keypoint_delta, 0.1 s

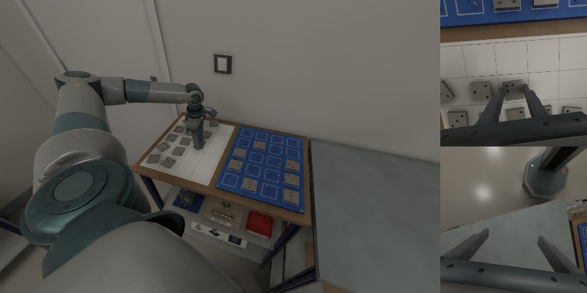R 570 327 16, 0 100 0, -72 0 69, 128. L -104 565 598, 0 100 0, -25 0 -97, 50. Base. Head 44 44. Camera 578, 0 70 71, 100 0 0

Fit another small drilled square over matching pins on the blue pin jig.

R500500500500500500500500500 L500492500503501510498501491 B500500500
